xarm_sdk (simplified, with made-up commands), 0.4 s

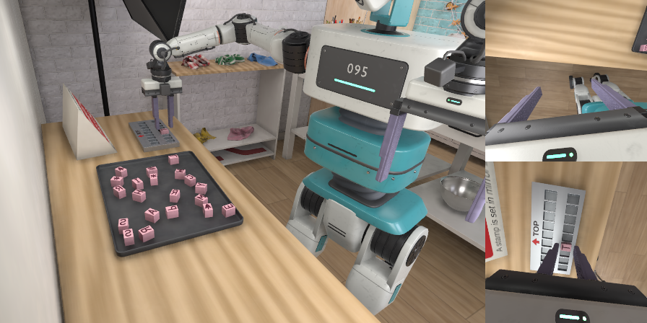R 258 -648 51, 0 0 -100, -97 22 0, 38. L 290 241 255, 0 0 -100, 4 -100 0, 128. Base. Camera 810 375 530, -60 -64 -48, -75 66 6
right.set_servo_cartesian([258.0, -648.0, 50.6, -179.9, 0.0, -102.9])
right.set_gripper_position(252)
left.set_servo_cartesian([290.0, 240.9, 254.6, -179.9, -0.1, 2.1])
left.set_gripper_position(850)
base.move(0.0, 0.0, 0.0)

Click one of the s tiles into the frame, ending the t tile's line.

right.set_servo_cartesian([290.5, -607.4, 74.2, -179.7, -0.1, -104.5])
right.set_gripper_position(225)
